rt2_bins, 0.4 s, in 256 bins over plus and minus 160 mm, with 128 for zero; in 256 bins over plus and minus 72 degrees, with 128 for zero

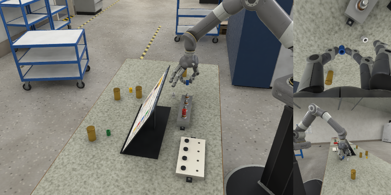R 322 -543 94, 0 0 -100, 97 -25 0, 16, tips 0 -21 176, 30 100 174, 0 17 178, -30 96 176. Base. Camera 1185 576 854, -39 -75 -54, -88 47 -2

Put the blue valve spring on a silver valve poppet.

0 168 183 150 128 128 127 254 128 128 128 128 126 129 128 128 128 128 127 128 128 128 128
